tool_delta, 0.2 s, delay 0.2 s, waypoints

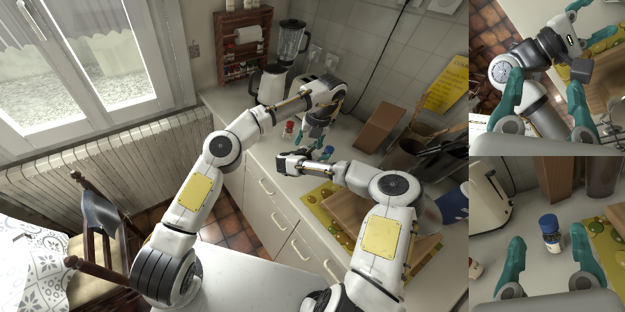R 341 572 517, 84 21 50, 51 0 -86, 56. L 243 456 449, 1 100 0, 96 -1 -26, 53. Camera 695, 0 76 65, 100 0 0

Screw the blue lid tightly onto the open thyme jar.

R518498490500501500500 L501499504501500501501
